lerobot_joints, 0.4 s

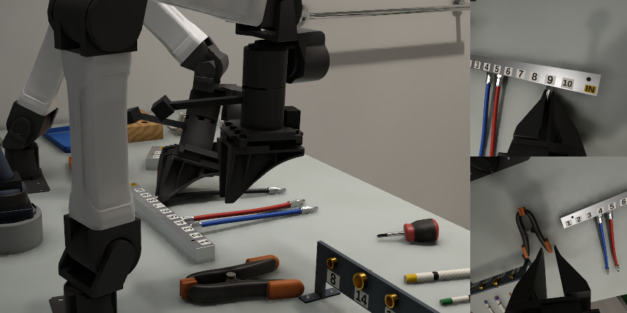R joints 19 0 105 76 90 23, 267 -208 920, -3 0 -100, 7 100 0, 21. L joints 30 24 108 55 61 31, 256 68 820, -33 -36 -87, -11 93 -35, 10. Camera -97 -1124 1278, 36 88 -30, 93 -37 2
{"right_j1.pos": 19.2, "right_j2.pos": -0.2, "right_j3.pos": 105.3, "right_j4.pos": 76.2, "right_j5.pos": 89.5, "right_j6.pos": 23.1, "right_grip.pos": 28, "left_j1.pos": 30.1, "left_j2.pos": 24.1, "left_j3.pos": 108.2, "left_j4.pos": 54.7, "left_j5.pos": 61.2, "left_j6.pos": 31.3, "left_grip.pos": 13}

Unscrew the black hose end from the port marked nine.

{"right_j1.pos": 19.2, "right_j2.pos": -0.2, "right_j3.pos": 105.3, "right_j4.pos": 76.2, "right_j5.pos": 89.5, "right_j6.pos": 23.1, "right_grip.pos": 28, "left_j1.pos": 39.3, "left_j2.pos": 38.1, "left_j3.pos": 85.3, "left_j4.pos": 79.4, "left_j5.pos": 81.6, "left_j6.pos": 46.8, "left_grip.pos": 33}
